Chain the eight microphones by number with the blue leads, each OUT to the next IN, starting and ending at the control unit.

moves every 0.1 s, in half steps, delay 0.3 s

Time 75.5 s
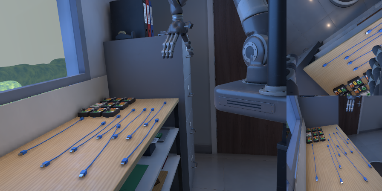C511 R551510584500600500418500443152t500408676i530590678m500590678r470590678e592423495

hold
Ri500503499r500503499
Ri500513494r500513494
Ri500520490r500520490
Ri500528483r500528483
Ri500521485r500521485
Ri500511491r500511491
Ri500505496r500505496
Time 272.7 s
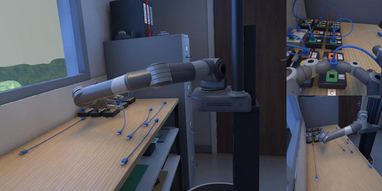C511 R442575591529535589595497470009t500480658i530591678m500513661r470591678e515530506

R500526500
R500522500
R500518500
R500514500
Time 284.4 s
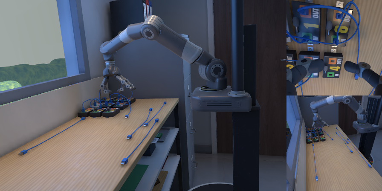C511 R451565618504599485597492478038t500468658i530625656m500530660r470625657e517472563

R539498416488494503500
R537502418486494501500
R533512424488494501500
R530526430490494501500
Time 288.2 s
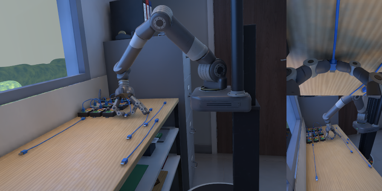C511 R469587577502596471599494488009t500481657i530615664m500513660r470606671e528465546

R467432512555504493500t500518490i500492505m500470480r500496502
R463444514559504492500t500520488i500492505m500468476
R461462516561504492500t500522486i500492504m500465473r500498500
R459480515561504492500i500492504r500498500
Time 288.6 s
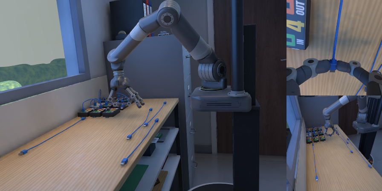C511 R464574580505600499599494484009t500480657i530607669m500513660r470598675e535464532

R461492514561504490500i500493504r500498501
R463500516561504488500i500495503r500498501
R463504518561504488500
R463506518559504488500
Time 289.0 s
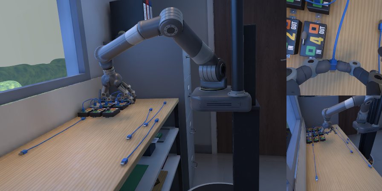C511 R455568584513590541598496478009t500481657i530597675m500513660r470596675e531480514

R463510516559504488500
R465516516557504488500
R469526514549504487500
R477530513539504490500
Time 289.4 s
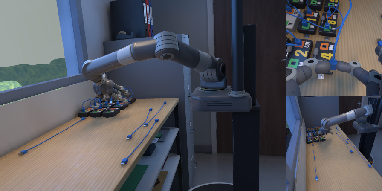C511 R447568589523562575596497473009t500481657i530595676m500513660r470595676e523506504

R487526511524502494500
R494518506512500497500t500520488i500498501m500468476r500499500
Rt500517491i500494502m500472481r500494502
Rt500514493i500493503m500477486r500493503
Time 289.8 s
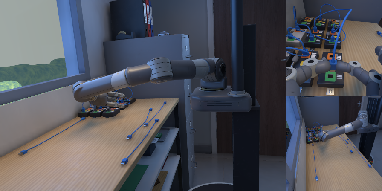C511 R442573591529537588595497470009t500481657i530595676m500513660r470595676e516527506

R500500500t500510495i500495502m500481489r500496502
Ri500501500r500501500
R500504500i500504498r500504498
R500512500
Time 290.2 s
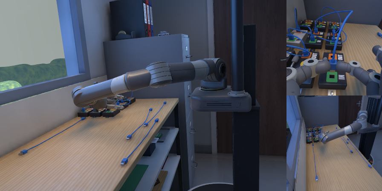C511 R442574592529535589595497470009t500480657i530588679m500513661r470589679e515529506

R500522500
R500530500500500498500i500502499r500502499
R502530500
R502526500
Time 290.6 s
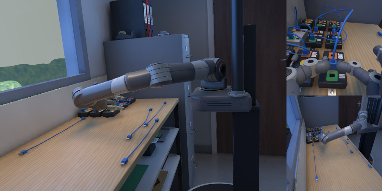C511 R442577591529535589595497470009t500480658i530592677m500513661r470592677e515530506

R500520500
R500514500t500512494i500501500m500480488r500501500
R500512500t500514492m500477485
Rt500516491i500501500m500473482r500501500
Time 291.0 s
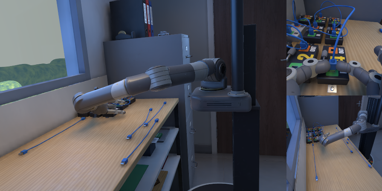C511 R442582591530534589595497470009t500480657i530593677m500513661r470593677e514534507

Rt500518489m500470479
Rt500520488m500468476
Rt500522486m500465473
R500500500
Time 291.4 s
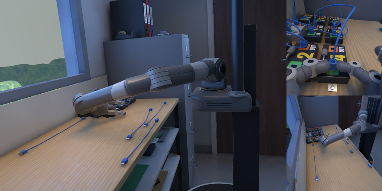C511 R442583591530534589595497470009t500480657i530595676m500513660r470595676e514534507

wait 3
R500504500t500516491m500474482
R500508500498500500500t500505498m500491496
R500508500496500502500t500499500m500500501
R500508502496500502500t500498500m500502500
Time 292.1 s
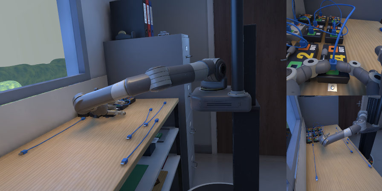C511 R442583591530535589595497470009t500480657i530595676m500513660r470595676e514534507

R500506502496500500500t500497500m500502500
R500502502496500500500t500496500i500502499m500504499r500502499
R502500502492500503500t500493501i500516492m500508499r500515492
R502498502484500505500t500497500i500520488r500520489
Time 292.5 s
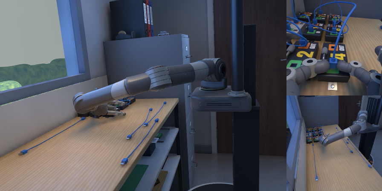C511 R442584591529537588595496470014t500478658i530595676m500516661r470595676e514533507

R500496502471502508500t500501500i500520486m500504499r500522486
R500496504459502511500t500502500i500515489m500501500r500514489
R502498504449502515500i500511492r500510492
R504498504443502516500i500506495r500506495
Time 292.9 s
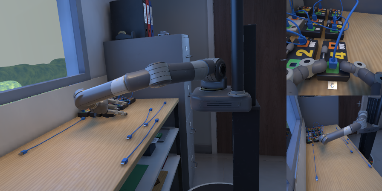C511 R442584591528549582595496470025t500474658i530613666m500523660r470614666e514526508

R502496504443502516500i500502498
R500496504443502514500i500502498r500501499
R502498504441504514500i500505496
R502498504441504514500
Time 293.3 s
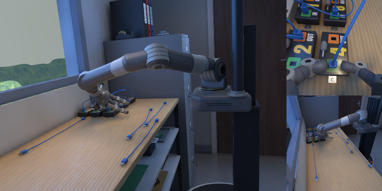C511 R442584592521581555595496470024t500476658i530621660m500523660r470624657e515504515

R502498504445504513500i500502498r500502498
R500498502453504511500
R500498502465502508500
R502498502478500505500
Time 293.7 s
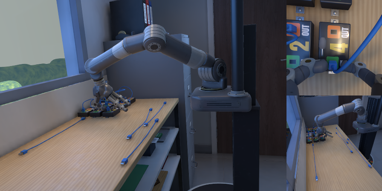C511 R442584591511599512595493470024t500476658i530625657m500523660r470623659e515486532

R500500500488500503500
hold
hold
hold
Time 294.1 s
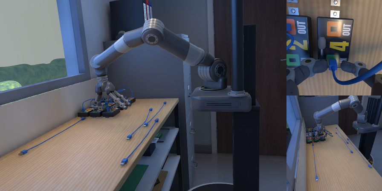C511 R442584591507600498595492470024t500476658i530625657m500523660r470623659e514481542

R502498500
R502496500
R500496500
R500496500
hold
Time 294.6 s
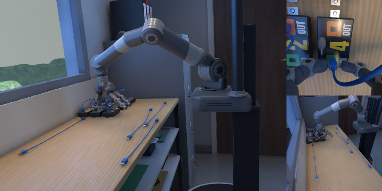C511 R442584591507600498595492470024t500476658i530625657m500523660r470623659e514481542

hold
hold
Rt500505500m500495500r500502498
hold
Rm500495500
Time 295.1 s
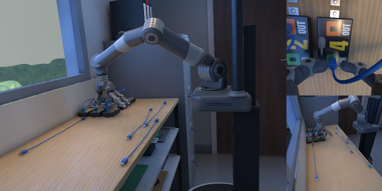C511 R442583591507600498595492470023t500476658i530625657m500522660r470623659e515481542

Rt500499500m500495500
Rt500498500m500495500
Rm500495500
Rt500509495i500497503m500487492r500501499
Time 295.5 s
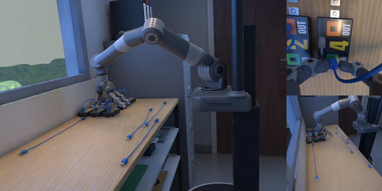C511 R442583591507600498595492470015t500479658i530625657m500517660r470622659e515481542

Rt500518489i500493506m500475482r500498502
Rt500525484i500493506m500467473r500494505
Rt500523485i500492506r500492506
R500496500t500525485i500492506m500466474r500492506
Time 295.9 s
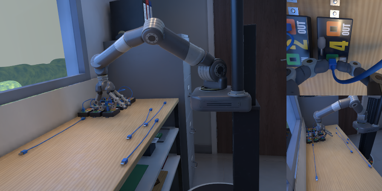C511 R442584591507600498595492470010t500480657i530621661m500513659r470620661e515481542

R502492500i500492506r500494504
R500484500i500492505r500498501
R500472502i500492505
R490462505i500492505r500503498
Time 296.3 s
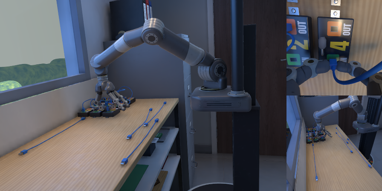C511 R442583591507600498595492470009t500481657i530612667m500513660r470608670e515481542

R473460508500500498500i500492505
R451468515
R433478520498500498500
R431490522498500498500
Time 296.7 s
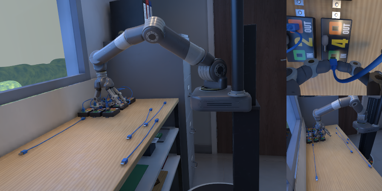C511 R439576592508600498595492470009t500481657i530603673m500513660r470605672e515479544

R439504520
R457510513500500500500
R478512507
R492508501
